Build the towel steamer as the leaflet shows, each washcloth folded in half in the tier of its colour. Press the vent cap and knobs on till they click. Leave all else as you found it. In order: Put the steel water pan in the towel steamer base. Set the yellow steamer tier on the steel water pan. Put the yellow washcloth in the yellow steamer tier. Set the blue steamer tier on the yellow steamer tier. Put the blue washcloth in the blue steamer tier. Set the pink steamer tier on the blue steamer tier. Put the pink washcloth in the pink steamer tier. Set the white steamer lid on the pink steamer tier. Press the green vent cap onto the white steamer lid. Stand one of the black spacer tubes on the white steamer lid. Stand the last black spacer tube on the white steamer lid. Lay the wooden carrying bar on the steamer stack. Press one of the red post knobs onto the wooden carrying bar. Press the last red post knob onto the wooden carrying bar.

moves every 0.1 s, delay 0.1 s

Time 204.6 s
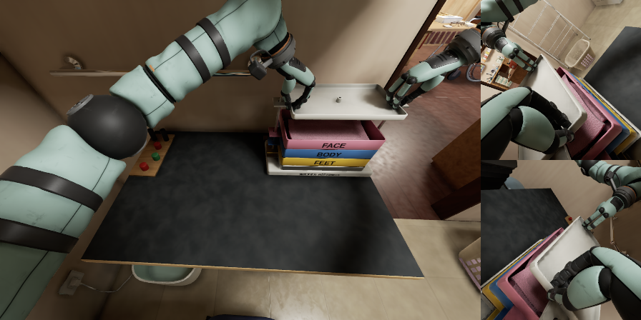C549 R594558344500599514400500501000t514535604i518544605m503544605e609539274 L531558344499599514400499501000t513466604i518457604m503456605e453538300 E503532

R499500498
hold
Rt504533480m501487493 L498498499
hold
R498500498 L498499499
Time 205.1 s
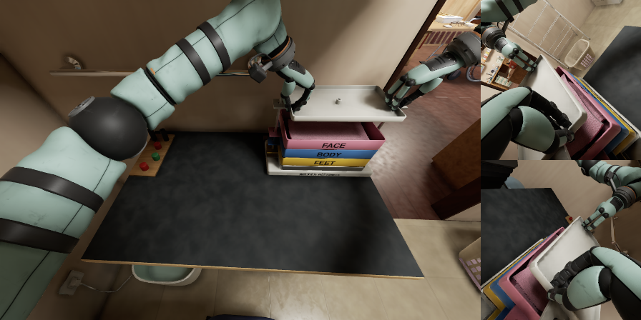C549 R594559344500599514400500501000t514535604i518544605m503545605e609540273 L531559344499599514400499501000t513466604i518457604m502457605e453539300 E503532

R499503498 L498503498
R499507498m499486492 L499508498
R499512499 L499513499
R499516499 L498515499
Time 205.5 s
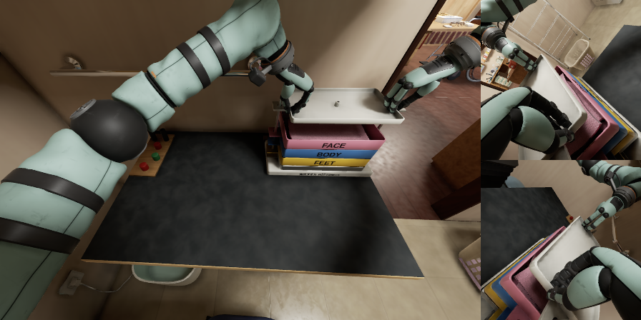C549 R594561344500599514400500502000t514535604i518544605m505544605e610542273 L531561344499599514400499501000t513466604i518457604m502457605e453540300 E503532

R498516498m501487493 L498516499
R498514498 L498515499
R499511498 L499512498
R499507498 L499507498
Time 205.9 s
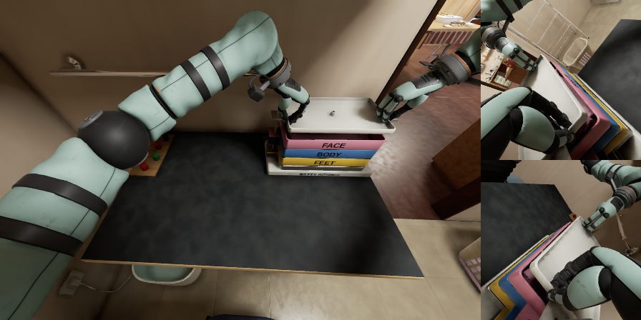C549 R594569344500599514400500501000t513535604i518544605m505544605e611546272 L531569344499599514400499501000t513466604i518457604m502457605e451545300 E503532

R499502498m499486492
R499499498500499500500
hold
Rm501487493
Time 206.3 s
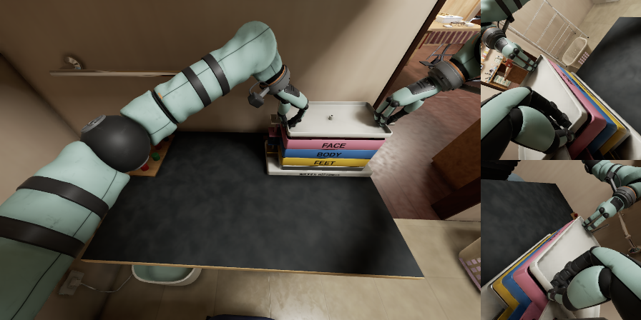C549 R594571344500599514400500501000t513535604i518544605m503544605e612548272 L531571344499599514400499501000t513466604i518457604m502457605e451546300 E503532

L498499499
R499500499 L498501499
R499502499 L499503499
R499502498m500486492 L499503499
